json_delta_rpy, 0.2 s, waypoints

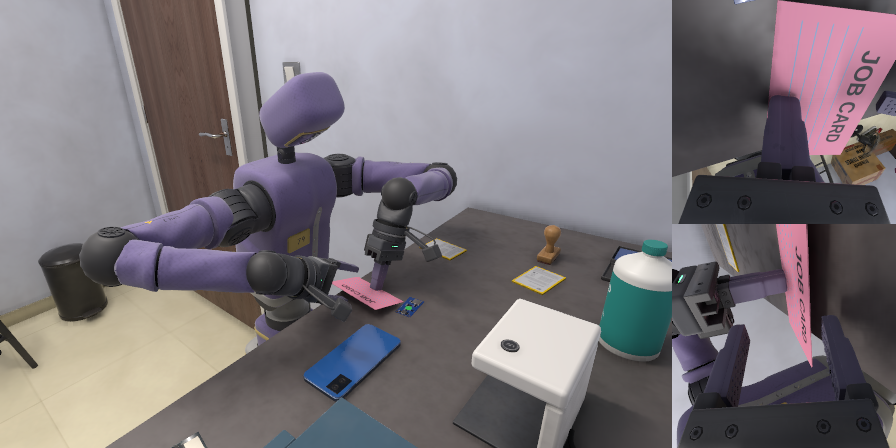R 293 -88 48, 12 86 -50, -7 -49 -87, 51. L 304 -11 15, -5 -34 -94, -14 -93 34, 0. Camera 728 -564 451, -63 66 -40, 74 67 -5

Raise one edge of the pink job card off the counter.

{"right": {"position": {"x": 3.8, "y": 26.6, "z": -8.2}, "rotation": {"roll": -0.3, "pitch": 0.0, "yaw": -0.3}}, "left": {"position": {"x": 0.1, "y": 0.0, "z": -0.7}, "rotation": {"roll": 0.1, "pitch": 0.1, "yaw": 0.0}}}
